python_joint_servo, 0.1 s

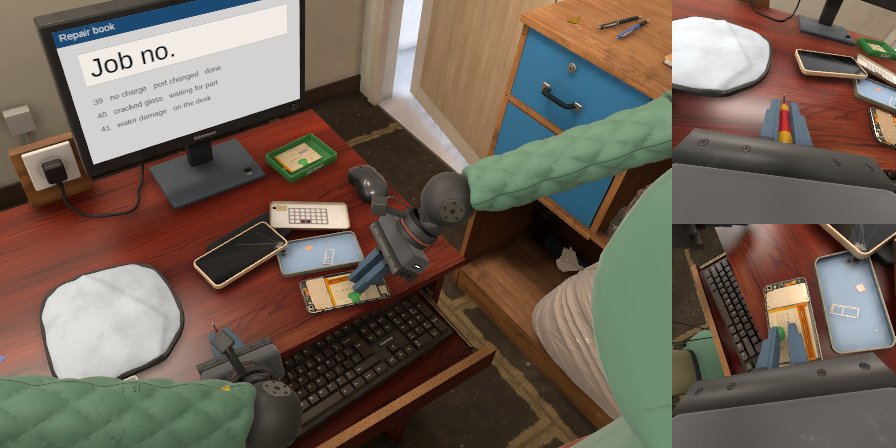R joints 79 64 -112 122 87 -26 -27, 608 -192 31, 16 65 -74, 97 -25 0, 13. L joints 77 32 -125 127 -12 -92 -62, 624 54 22, 92 -6 -39, -7 -100 0, 13. Torso joints 666. Base. Camera 95 211 824, 58 -40 -71, -53 -85 4
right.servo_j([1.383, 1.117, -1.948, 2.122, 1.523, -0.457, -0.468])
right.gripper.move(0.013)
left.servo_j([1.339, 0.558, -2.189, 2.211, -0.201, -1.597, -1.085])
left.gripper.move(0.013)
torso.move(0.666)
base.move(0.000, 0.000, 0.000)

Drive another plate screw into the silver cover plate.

right.servo_j([1.392, 1.121, -1.949, 2.128, 1.526, -0.463, -0.465])
left.servo_j([1.350, 0.562, -2.183, 2.226, -0.190, -1.602, -1.093])
left.gripper.move(0.000)
torso.move(0.661)
base.move(0.000, 0.000, -0.001)
